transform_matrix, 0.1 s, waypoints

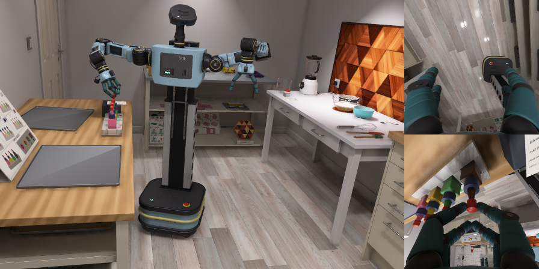R 328 -295 1009, 12 52 -85, -97 24 0, 13, tips 18 -14 130, 19 15 131, -19 7 127, -19 -7 127. L 388 419 1123, 0 0 -100, 0 -100 0, 112, tips 19 66 131, 19 -66 131, -19 -66 131, -19 66 131. Base. Camera 2159 450 1482, -94 -12 -33, -15 99 7
right matrix: -0.201 -0.972 0.124 0.328 -0.822 0.236 0.519 -0.295 -0.534 0.002 -0.846 1.009; gripper: 0.013; thumb: 0.018 -0.014 0.130; index: 0.019 0.015 0.131; middle: -0.019 0.007 0.127; ring: -0.019 -0.007 0.127
left matrix: 1.000 0.001 -0.002 0.388 0.001 -1.000 -0.001 0.419 -0.002 0.001 -1.000 1.123; gripper: 0.112; thumb: 0.019 0.066 0.131; index: 0.019 -0.066 0.131; middle: -0.019 -0.066 0.131; ring: -0.019 0.066 0.131
base: 0.000 0.000 0.000

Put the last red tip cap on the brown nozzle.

right matrix: -0.206 -0.971 0.124 0.327 -0.824 0.240 0.513 -0.295 -0.528 0.004 -0.849 1.000; gripper: 0.000; thumb: 0.018 -0.008 0.128; index: 0.019 0.003 0.126; middle: -0.019 0.004 0.126; ring: -0.019 -0.004 0.126
left matrix: 1.000 0.001 -0.001 0.389 0.001 -1.000 0.000 0.419 -0.001 0.000 -1.000 1.123
